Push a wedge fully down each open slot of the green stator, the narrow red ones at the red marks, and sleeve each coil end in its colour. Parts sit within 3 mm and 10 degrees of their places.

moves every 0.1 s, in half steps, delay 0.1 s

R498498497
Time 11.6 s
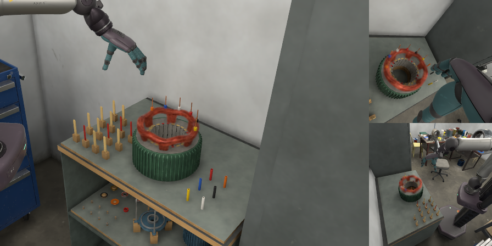C532 R463636542500600500600500504096t515488623i521606624m504606625r487607622l472604602e359577493

B502497504
B507488515
R500500496 B514477529
B522466543
R503500494 B528457555
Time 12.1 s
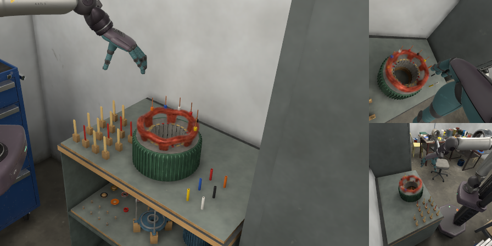C532 R464636543500600500600500509096t515488623i521606624m504606625r487607622l472604602e362577489

B533451563
B535447568
B536447569
B535449568
B532453562
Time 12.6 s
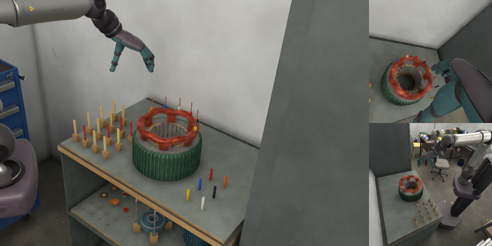C532 R470636544500600500594500535096t515488623i521606624m504606625r487607622l472604602e387577466

B527459554
B520468542
B513479528
B506490513
hold
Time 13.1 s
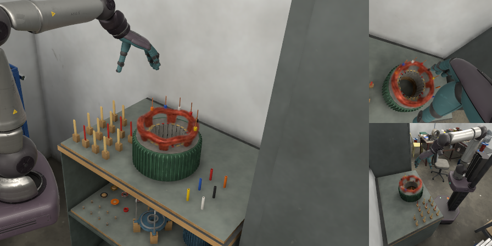C532 R473636546500600500588500547096t515488623i521606624m504606625r487607622l472604602e401577457

hold
hold
hold
hold
hold
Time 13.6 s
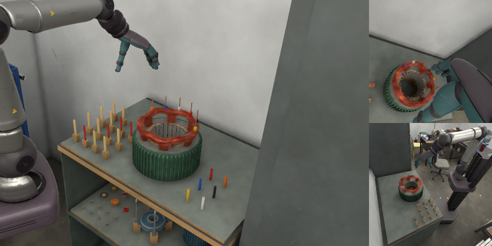C532 R472636547500600500588500547096t515488623i521606624m504606625r487607622l472604602e400577457

Ri498500500m500487500r500495501
Ri496500500m500461491r500472499l501485506
Ri495500500m501443468r501440477l505454502
Rm502453454r502441452l507437478
Ri498500500m502477459r505466447l506452454
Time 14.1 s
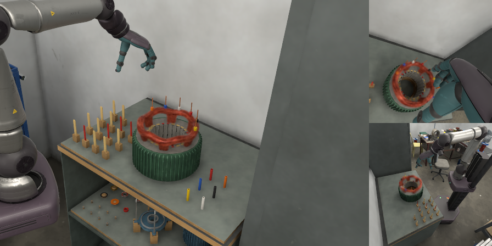C532 R472636547500600500588500547078t515488623i517605624m505556606r485559611l473572609e401577457

Rr503492467l504481457
Rr500499492
Rr500500498l501500495
R501502497500496500500t500509501i499491501r499500498l501500498
R508508498500484500500t500512501i500489501
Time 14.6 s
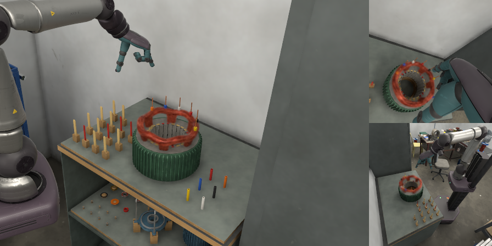C532 R472636547500600500588500547072t515488623i516605624m506544574r490540569l479538562e401577457

R518516499500468500500t500514501i500487501l500501498
R528526500500450500500t500512500i500487500
R533532502502436499500t500513500i500487500
R538536501502430499500t500511500i500490500m500500499r500500499
R538536501502430499500t500503500i500498500m500499500
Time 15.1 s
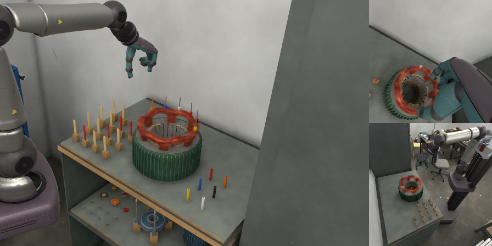C532 R477641547500600499569501573040t515509624i515583625m506544574r490540566l479539560e402577459

R538538501500430500500t501511499i501488499m500500499
R538536501502428499500t502529495i503471494m500500497r500500497l500500498
R538536501502428499500t499500500i500501500m500500501r500500501l501500500
R538536501503428501500t499491501m500500501r500500501l500500501
R536538502501428502500
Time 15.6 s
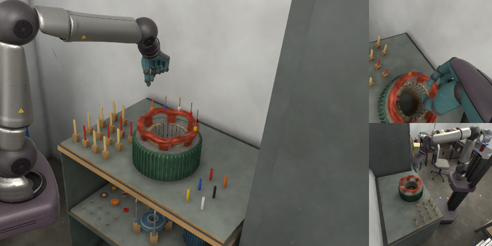C532 R485650548500600499522501598017t516525623i516569624m506544573r490540565l479539559e413578467

R533534502502434499500
R528528500502446499500
R518518499502462499500
R508510498500478500500
hold
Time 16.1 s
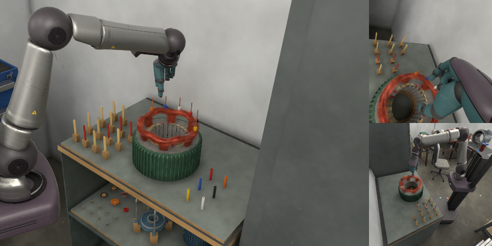C532 R492656549500600500480500598035t515512625i515581625m506544574r490540566l478539560e429583474

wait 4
R498498497
hold
hold
R498498497
hold
hold
R485498518500508500500t500510500i499490500
R469502543500518500500t500513500i499488500
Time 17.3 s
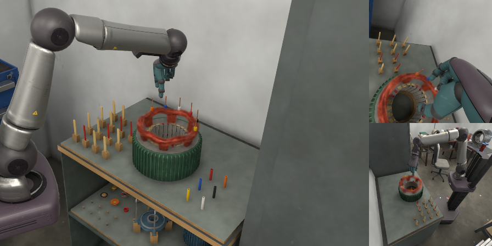C532 R492657549500600500478500598035t515512625i515581625m506544574r490540566l478539560e431584475

R448514578500530500500t500512500i500488500
R433528601500540500500t500511500i501488500
R424540616500546500500t500502500i500497500
R421548619502548499500t501513496i502486496m500500499r500500499l501500499
R421552619502548499500t500504500i500496500m500500501r500501500l501500500
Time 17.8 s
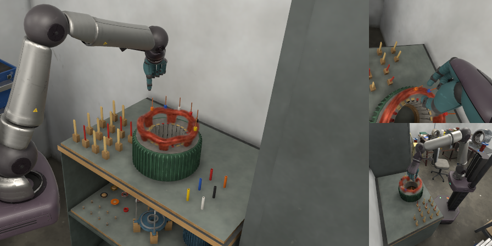C532 R481661566499600499501501600011t515528625i515564625m506544574r490540566l478539560e425583479

R423556618502548499500m500500501
R425558617502548499500t499499502i499503502m500500501
R424562616502548499500t501513496i502487496m500500499r500500499l500500499e436534606
R426568612502546499500t500501500i500501500m499500500r500499500l500499500
R431572604501544497500l500499500
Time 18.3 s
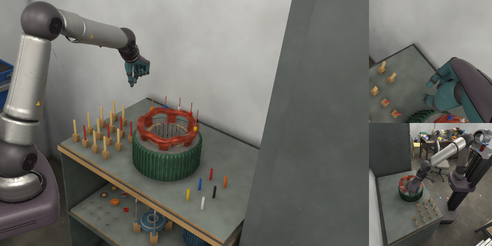C532 R463675595499600500540501592000t515538623i517554624m506544574r490540566l479539559e414589500

R446566579501538497500i499507502l500500501
R464556553502530499500
R482532524502518499500m501500500r500501500
hold
R499502498
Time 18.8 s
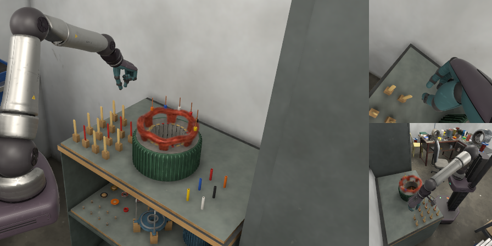C532 R454687609499600500559500580004t515533625i516560625m506544575r490540566l479539560e403597514

hold
Rl500500499
hold
R499508498e499512503
R499524498e499528503
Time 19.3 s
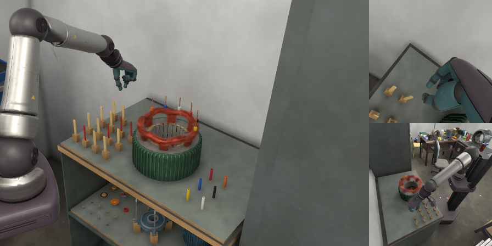C532 R454688609500600500560500580004t515533625i516560625m507544575r490540566l478539559e402598515

R499542498e498544504
R498554497e499552505
R500556496e500554504
R500552496e499554503
R501540497e499550498
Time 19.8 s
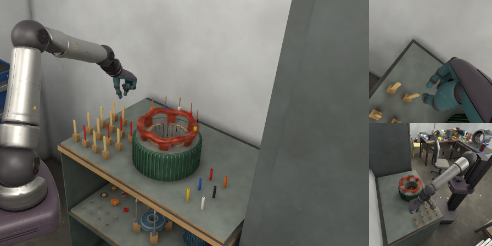C532 R454700609500600500560500580004t515533625i516560625m507544575r490540566l478539559e402608515

R499522498e499536498
hold
hold
hold
hold
hold
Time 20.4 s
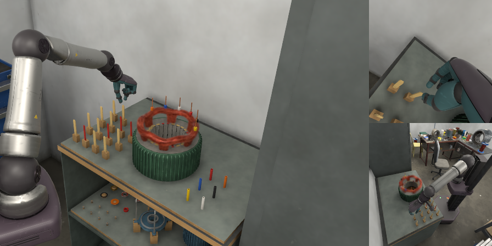C532 R454703610500600500560500580004t515533625i516560625m507544575r490540566l478539559e402613515

R499514494
R500530493
R500538493
R500536496t500506500i500496500
R498526497
R498518497t500506500i501495500
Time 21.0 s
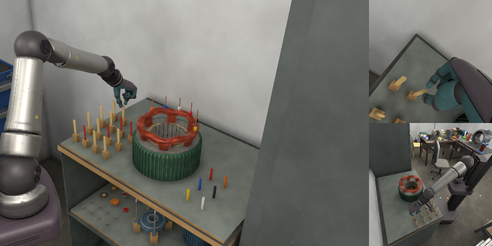C532 R454708609500600500560500580003t515534625i516560625m507544575r490540566l478539559e402614516

Rt500506500i501495500
Ri501495500
R499500498t500502499i500498499
Rt501506497i501494497m500500499r500500499
Rt501511496i501491496m500500497r500500497l501500497
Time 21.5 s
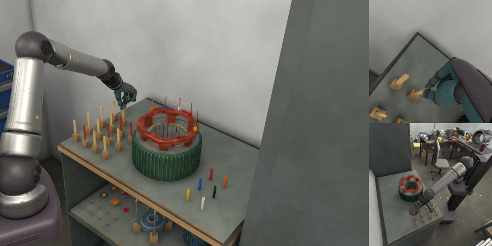C532 R454711609500600500560500580000t515540625i516555626m507544575r490540566l478539559e402615517

Rt501513496i502489496
Rt501512496m500500497r500500497
R498494497m500500497r500500497l501501497
R498472497m500500497
R500442496500502500500t501510496i501488495m500500497r500500497
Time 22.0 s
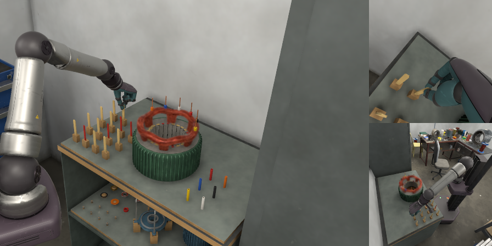C532 R454711609500600500560500580000t515542624i517555626m507544571r490540562l479539556e402615517

R503404494500520500500m500500497r500500497l500500498
R507378489499540498500
R515362478499556498500t502511496i502490496m500500497r500501497l500500498
R524352465499566498500
R539354448501570497500m500500497l500501499
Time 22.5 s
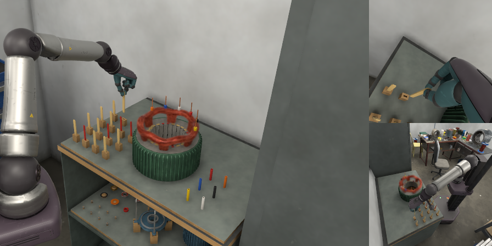C532 R455691608500600500574500567000t515541624i516554625m507544566r490540558l479540553e395612513

R552360433501572497500
R563374417498572497500m500501498r499501499l500501499
R572388405498572497500
R581408396498572497500
R587424387499572498500
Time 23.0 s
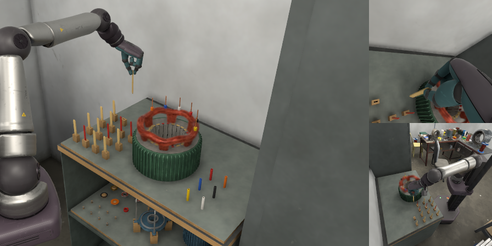C532 R466662593502600499598498520000t515541624i517554625m507545563r490542556l478541551e391610510

R595442381499572498500e526510517
R598460374499572498500
R598484374498572497500
R598504374499572498500
R595532376499572498500
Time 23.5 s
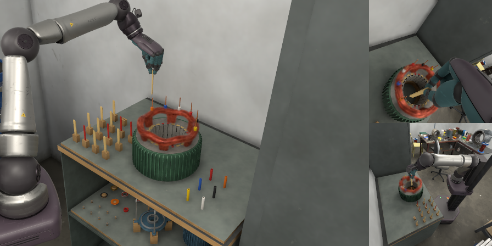C532 R487650568503600498594497466000t515541624i517554625m507545563r490542556l478541551e397611512

R588556385499572498500
R575588401498570497500
R559606422498568497500
R538606446499556498500
R520586467499544498500
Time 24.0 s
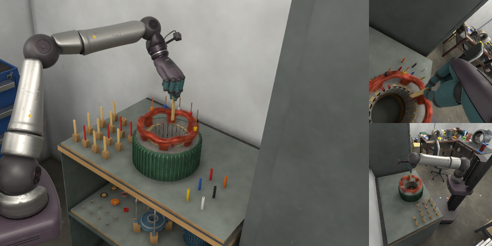C532 R506667543503600496559495420000t515541624i517554625m507545563r490542556l478541551e410621523

R509562483500530500500
R502544492500520500500
R500526496500512500500
hold
hold
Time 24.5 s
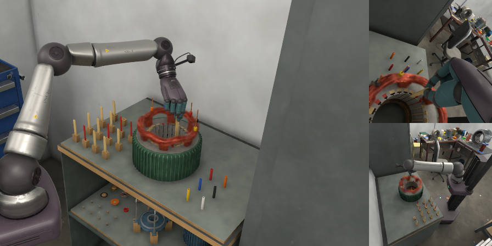C532 R508679541502600495543495410000t515541624i517554625m507545563r490542556l478541551e414626527

hold
R503498489504496500500
R507500480507496500500
R507502475
R504504479503498501500e496498500
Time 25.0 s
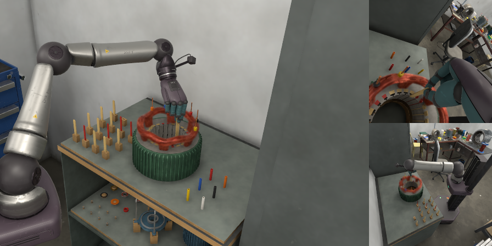C532 R509679539502600497543497410000t515541624i517554625m507545563r490542556l478541551e413625526

R502506487
R500504493
hold
hold
hold
R498506497
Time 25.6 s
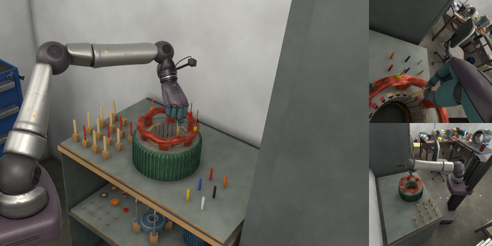C532 R509680537502600498544497410000t515541624i517554625m507545563r490542556l478541551e413625526

R498510497
R498514497t503511496r500501499l500501500
R501514497
hold
hold
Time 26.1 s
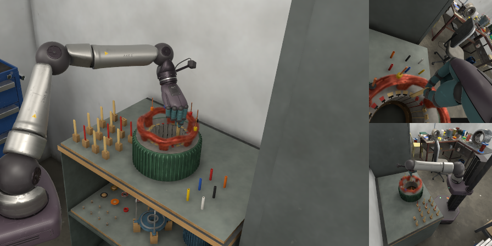C532 R509683537502600498544497410000t516541624i517554625m507545563r490543556l478542551e413626526

hold
R498502497
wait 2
R499506498
R499508498t501508497i501492497
R499506498t500503499i500497499
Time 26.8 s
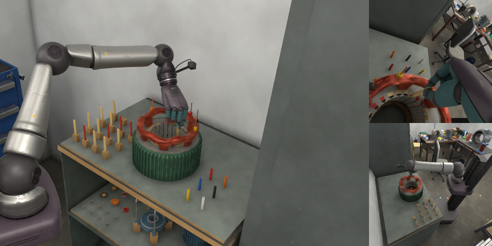C532 R509683537502600498544497410000t516541624i517554625m507545563r490543556l478542551e413626526

R499498498t500499500i500501500
R499492498t500497500i500503500
R498488497t500496500i500504500
R500470496
R499454498500498500500t500496500i500501500m500500502r500499502l500499501
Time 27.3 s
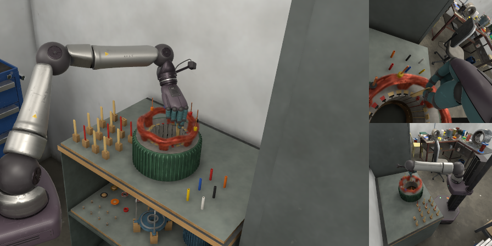C532 R509683537501600498544497410000t516538624i516558625m507545563r490543556l478542551e413626526

R496448505500488500500i500501500m500498506r500497503l501498505
R490456510500480500500i499501500m500499504r500498506l500499503
R490472510502482499500m500499507r500499504l501498505
R493486504t499499500l500500503
Rm499500505r500500502
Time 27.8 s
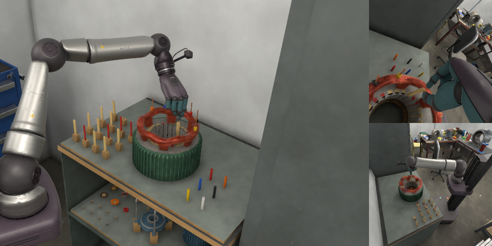C532 R508674539502600498552498415002t516535624i516560625m507543571r490540561l478540556e410621523

Rr500500502l500500502
Rm500500502r500500502
R499500498500498500500t500503500i500497500r500500503l501499502
R495506507498488501500t500501500i500499500
R490516515498476504500t500503500i500497500r500500502
R489532518499462505500t500501500i500499500
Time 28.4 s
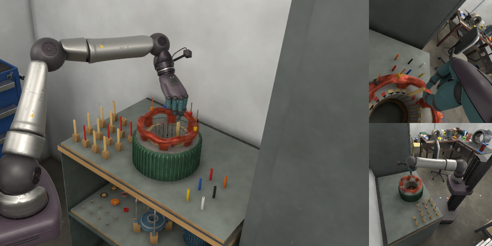C532 R508674540502600498556497417000t515536624i516558625m507543574r490540565l479539559e409621523

R492544514500456507500t500502500i500498500
R495548507500464507500t500501500i500499500
R497544502500476504500t500499500i500501500
R498538501t500501500i500499500
R499534498t500499500i500499500
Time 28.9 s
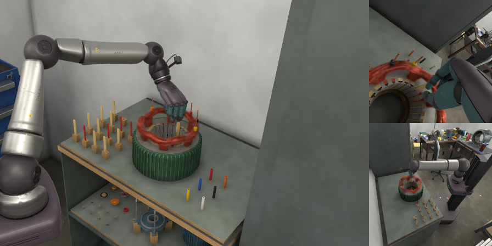C532 R507683543498600497574500433000t515537624i516556625m507543574r490540566l479539559e407619521

R499530498t500501500m500500499
R498532497m499500501
R499542498
R499550498i500501500
R500556500
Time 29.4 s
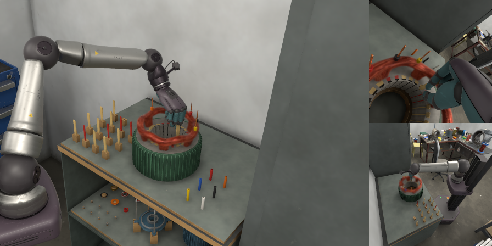C532 R507689543499600496576499435000t515538624i516555625m506543573r490540566l479539559e406621523

R497562499m500501503
R497570499
R496576498
R498576497m500500503
R496572498
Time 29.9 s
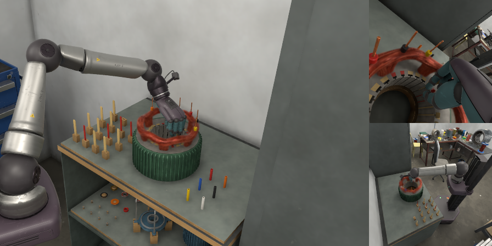C532 R507700543499600496576498435000t515538624i516556625m506544574r490540566l479539559e407625526

R496564498
R497552499
R498538497
R498528497
Rm500500502
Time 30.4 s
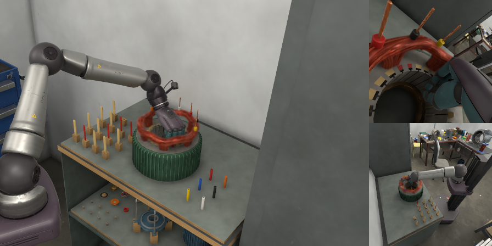C532 R507707543500600496576497435000t515538624i516554625m506543574r490540566l479539559e407627528

Ri499503501
hold
Ri499504501
R498518497i499504501
R498502497
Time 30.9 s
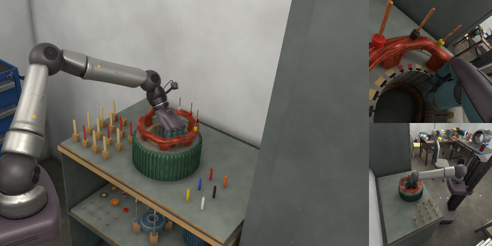C532 R507707543500600495576497435000t515538624i516554625m506543574r490540566l479539559e407627529

R497480499505498504500
R495450503504494502500i499504501
R486414508504480502500i499503501
R472386512503460501500i500499500m500500499e460430438
R453376515503442501500m500500498
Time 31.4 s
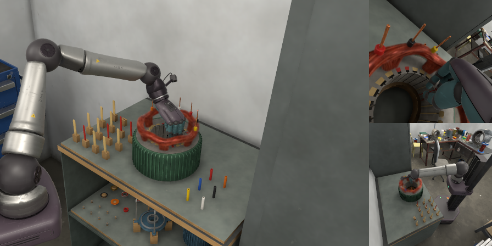C532 R506698544498600497580500440000t515538624i516559626m506543576r490540566l479539559e406623525

R434380522503432501500
R416392530503430501500
R401406536501430502500
R388428542500430500500t500495500i500504499
R379450547500430500500
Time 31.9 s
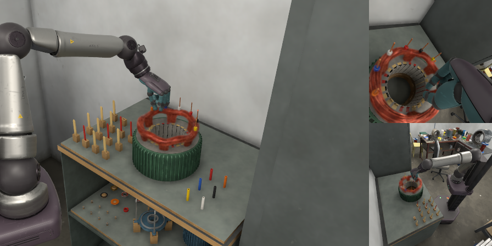C532 R489673551499600498599501487000t515538624i516557626m506544574r490540566l479539559e394604502

R373482548503430501500
R375518547503430501500
R388558542503430501500
R409592534501430502500
R433614525501430502500
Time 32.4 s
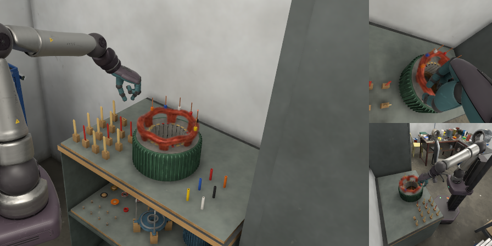C532 R461678562500600498589500545004t515533624i516561625m506544574r490540566l479539559e392595478

R457626513503432501500
R475622505504440502500
R490602499503450501500
R499570498503466501500
R502536496
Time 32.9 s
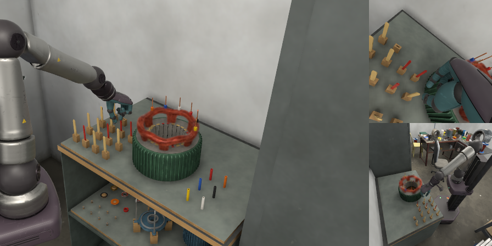C532 R454700565500600499563501577004t515533624i516561625m506544574r490540566l479539559e398596482

hold
hold
R499500498
hold
R501506497
R500518496501500502500
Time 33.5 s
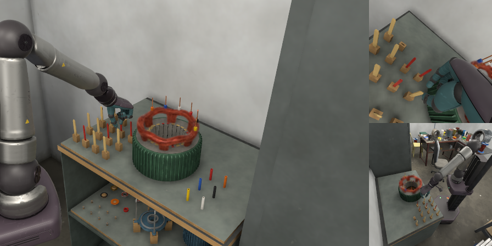C532 R455703565500600500560500580004t515533624i516561625m506544574r490540566l479539559e402596484

R500530496
R500534496
R499530498t500505500i500497500
R499522498
R501514497
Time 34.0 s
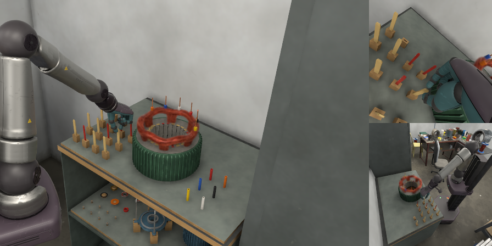C532 R455710564499600500560501580000t515536624i516559625m506543574r490540566l479539559e405597488

R501506497t500504500i500497500
Rt500504500
R499500498i500497500
Rt500504500i500497500
Rt500501500i500499500
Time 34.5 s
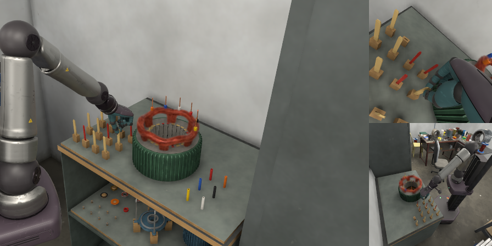C532 R455711564499600500560500580000t515540624i516556625m506543574r490540566l479539559e405598489

Rt501505498i501495498m500500499r500500499l500500499
Rt501509496i502491496m500500497r500500497l500500497
R499488498t501510496i502490496l501500497
R499462498t501510496m500500497r500500497
R499430498500506500500m500500497r500500497l501501498
